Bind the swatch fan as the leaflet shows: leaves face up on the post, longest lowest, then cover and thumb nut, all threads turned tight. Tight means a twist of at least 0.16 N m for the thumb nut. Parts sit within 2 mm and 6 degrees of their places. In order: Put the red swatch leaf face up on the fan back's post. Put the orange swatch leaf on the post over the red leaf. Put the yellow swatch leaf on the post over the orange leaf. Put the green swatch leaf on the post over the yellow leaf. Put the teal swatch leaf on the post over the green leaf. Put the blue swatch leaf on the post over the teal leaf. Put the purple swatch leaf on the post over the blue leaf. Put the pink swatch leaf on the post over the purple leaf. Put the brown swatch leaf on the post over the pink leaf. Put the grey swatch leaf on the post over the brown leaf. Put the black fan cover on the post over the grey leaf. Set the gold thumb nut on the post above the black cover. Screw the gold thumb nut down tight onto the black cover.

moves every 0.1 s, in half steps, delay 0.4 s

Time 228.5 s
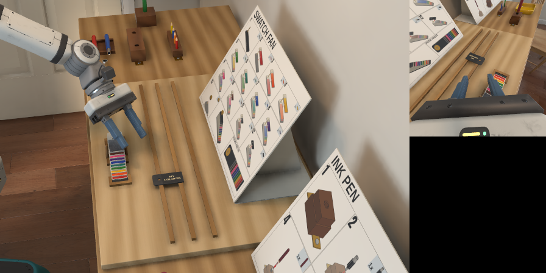C538 R459733541555563446430500428045e346651560

R532498476498458494500
R532498476498460494500
R530500477499460496500
R528500476499460498500
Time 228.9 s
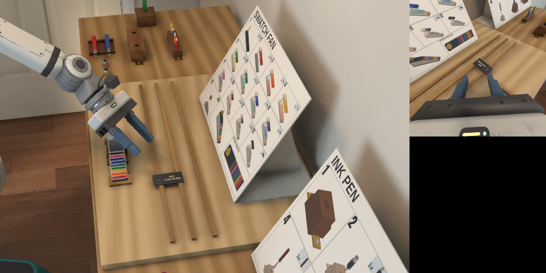C538 R466733535571562466457500410045e344651556

R528502476500460500500
R530506477499460503500
R530514477499460506500
R524524481499468506500
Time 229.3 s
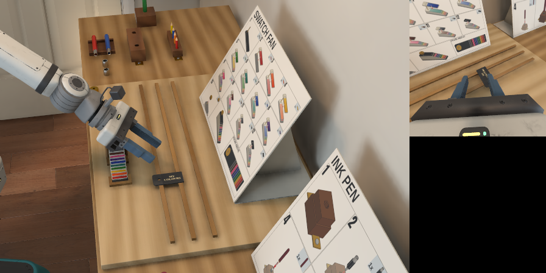C538 R472733530580559488485500401045e347651552

R515530487499478503500
R508528494499488503500
R505520497
R500510500
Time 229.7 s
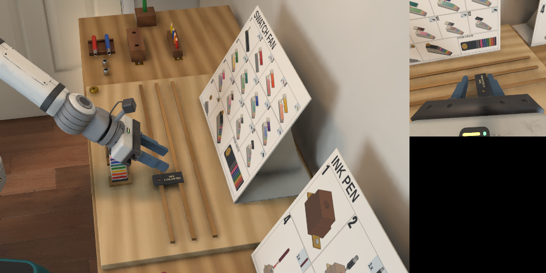C538 R478736526578562510512500401045e356654546

hold
R500500500
hold
hold
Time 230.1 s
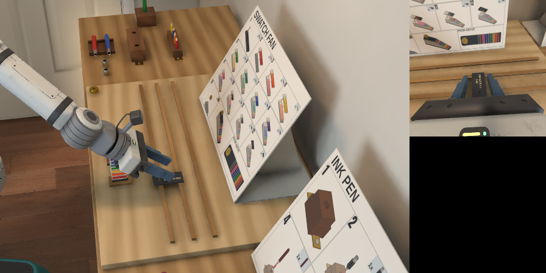C538 R480741525576563514518500402045e359656544

hold
R499508498
R499518498
R501522497499500503500
R499520498
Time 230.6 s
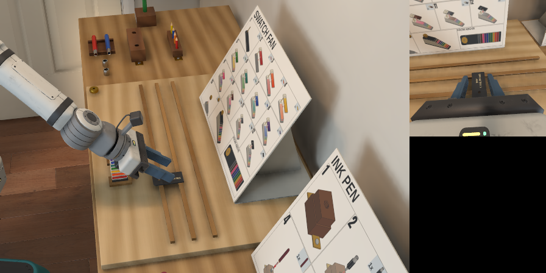C538 R479741525576563514518500402045e360656544

R500516500
R500510500
R500504500
hold
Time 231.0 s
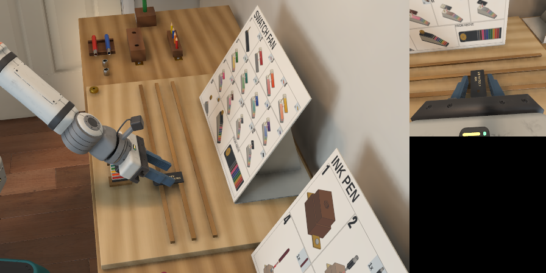C538 R479744524576564514518500402045e361656543

hold
R500500500500500500480
hold
hold
hold
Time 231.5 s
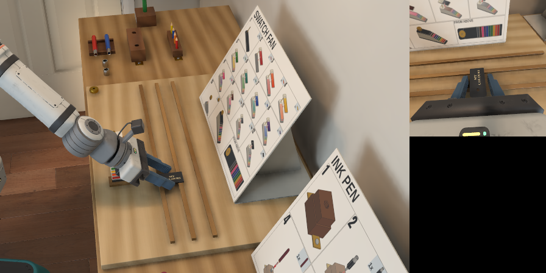C538 R479746524576564514518500402045e362657543

hold
hold
R498484501
R497464502502502499500
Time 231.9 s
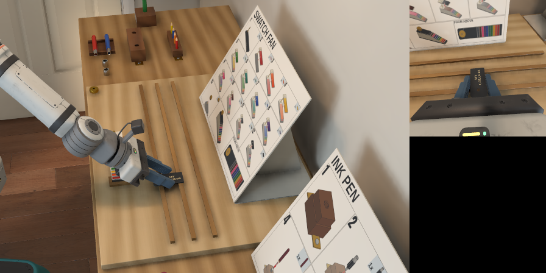C538 R479746524576564514518500402035e362657543

R488444508499512496500
R481440515500526493500
R474452522500536493500
R472472524501538494500
R472490524501540497500
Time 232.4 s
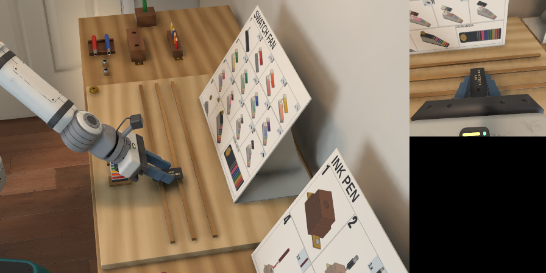C538 R479742525576563513516500401035e360656543

R470498523502540499500
R471500525501540502500
R470502523502540506500
R469504526503540508500
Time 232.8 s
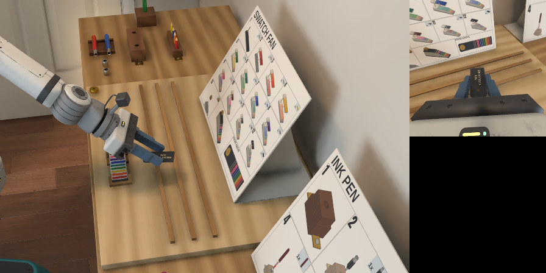C538 R473733530580559490488500401035e347651551

R470502523502538506500
R470502523502538503500
R470502523502540503500
R471500525501540502500
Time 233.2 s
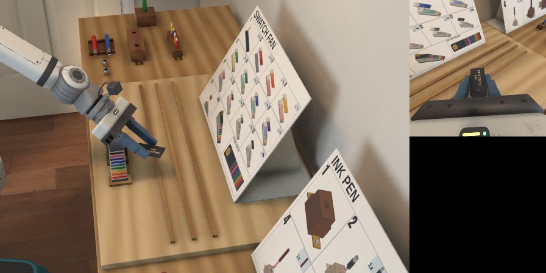C538 R467733534574561471463500407035e344651554

R471500525501540502500
R470502523501540502500
R470502523501540502500
R468502524501540502500
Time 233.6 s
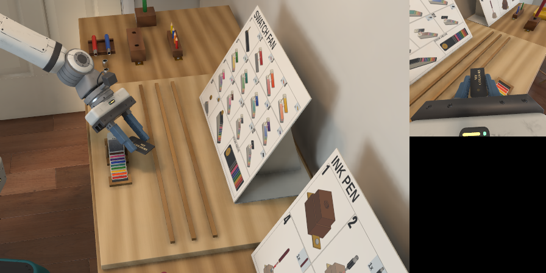C538 R460733540559563450435500424035e345651558

R469500526501540502500
R471500525501540502500
R470502523500540500500
R471502522500536500500
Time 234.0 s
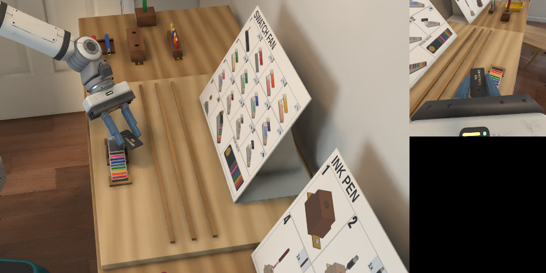C538 R454733544545564437418500442035e348652561

R475502520500532500500
R482504512501524502500
R490508507501514502500
R495508503500506500500
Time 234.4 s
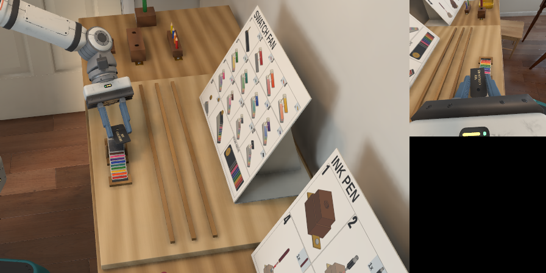C538 R448733549525564427405500468035e354653565

R498508501
R502506499
R501504497
hold
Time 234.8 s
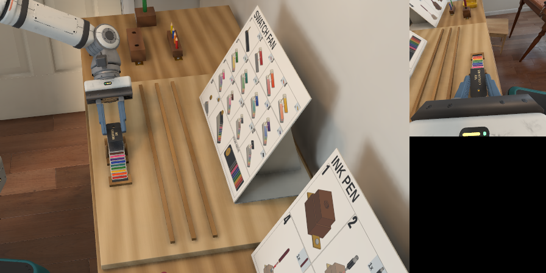C538 R445735552514564424402500482035e358655568

hold
hold
R500502500
R502504499
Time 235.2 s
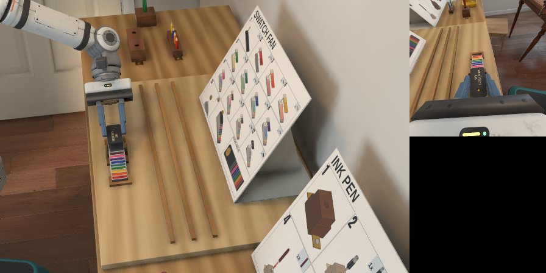C538 R445736552514564424402500482035e359655568

R502506499
R502508499
R500512500
R498516501
R498512501
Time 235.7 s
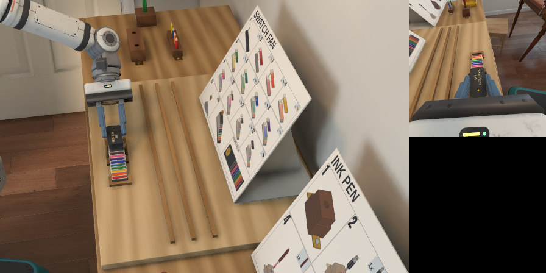C538 R445736551514564424402500482035e359656568

R500508500500502500510
hold
hold
hold
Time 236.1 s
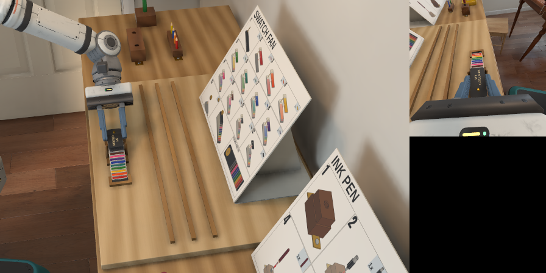C538 R445739551514564424402500482035e360656568

hold
hold
R501488502500492500500
R505478504500484500500
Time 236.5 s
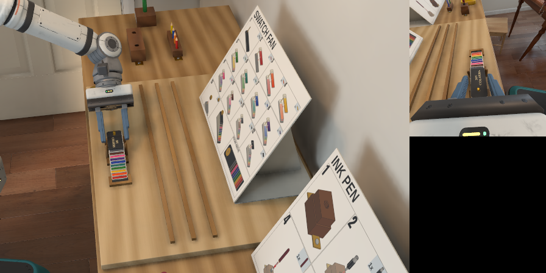C538 R445740551513564424401500483045e361656569

R508478509500474500500
R515486512500466500500
R516490513500462500500
R516492513500462500497
R517496515501460497500
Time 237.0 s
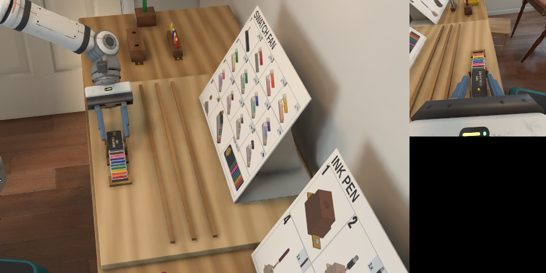C538 R445737552517564425403500478045e358655568

R517498515501460497500
R517498515499460498500
R517498515498460497500
R516502516498460497500
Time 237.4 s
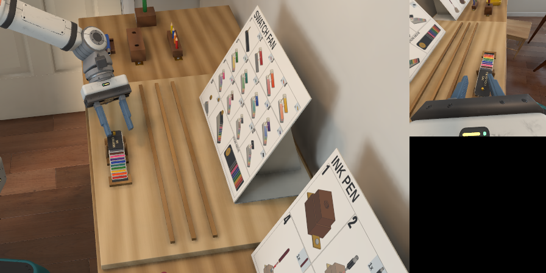C538 R449735554535564432411500454045e351653566

R514502517499462496500
R514504517499462496500
R511506517499460496500
R510508518498460497500
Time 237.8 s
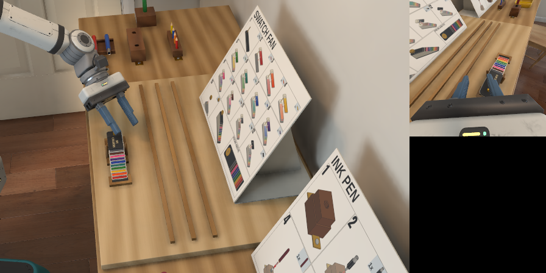C538 R453735557554563445428501430042e345651563

R510508518498460497500
R508510519499460498500
R504512519500460500500
R500512522499462503500
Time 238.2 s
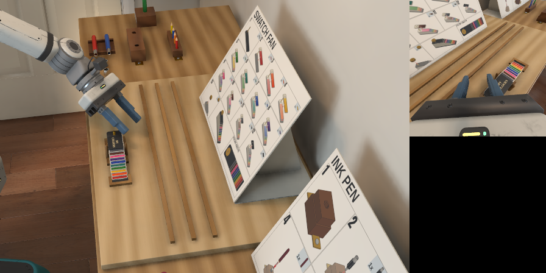C538 R455736561570561462451502413042e340650560

R500510522499462506500
R500508524498462508500
R496508527500462510500
R492510527500462510500
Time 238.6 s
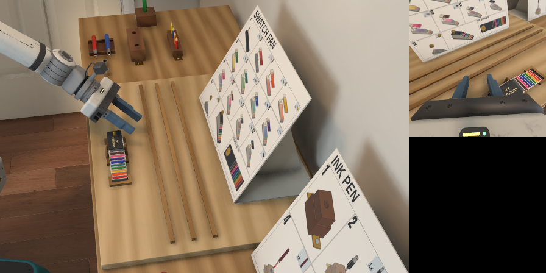C538 R457739565579560485481501402042e337650558

R489510530500460510500
R484510530498462511500
R480510528496464512500
R479510529495464513500
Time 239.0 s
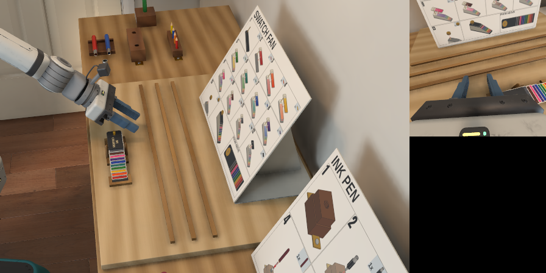C538 R457741570577564504505500400042e337650557

R479508529494464516500
R476504529491466518500
R474502530487468521500
R474502532485470520500
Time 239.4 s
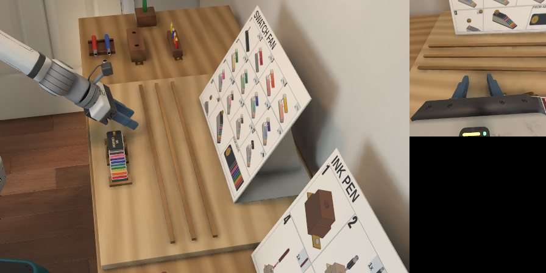C538 R453743577566571525535500406042e338650557

R475502531483470521500
R474500532482470520500
R472498534482472520500
R470498537481472518500
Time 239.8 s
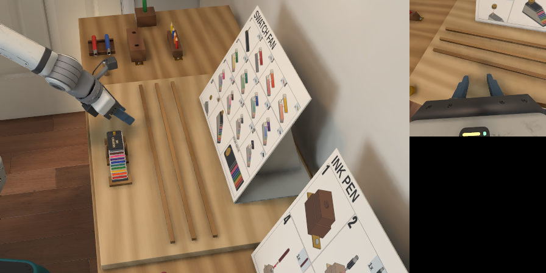C538 R449744582551579533554500416042e339650557

R469496540480470516500
R469496543481468515500
R467496544481468515500
R467496544482468512500
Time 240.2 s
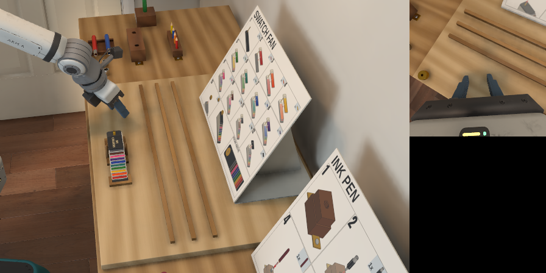C538 R443744590530591530572499431042e343651559

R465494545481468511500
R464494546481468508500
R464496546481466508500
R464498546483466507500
